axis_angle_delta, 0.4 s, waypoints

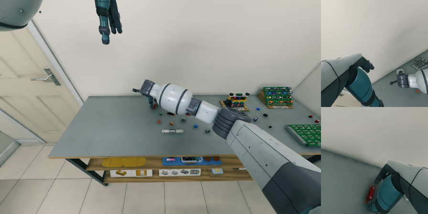R 853 35 37, 0 0 -100, 92 -38 0, 38, tips 22 18 153, 22 98 155, 9 55 93. L 655 159 553, 0 0 -100, -100 0 0, 119, tips 21 14 152, 30 -130 154, 6 -130 154. Base. Camera 187 -2 646, 72 -1 -70, -2 -100 0

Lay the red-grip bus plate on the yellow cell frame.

right position: -0.1 0.1 -1.5; rotation: 0.04 -0.24 0.97 0.8; gripper: 2.7; thumb: 0.0 0.7 0.0; index: 0.0 -0.7 0.0; middle: 0.0 0.0 -0.1
left position: 0.0 0.1 0.0; rotation: -1.00 -0.08 -0.01 0.2
base: 0.0 0.0 0.0
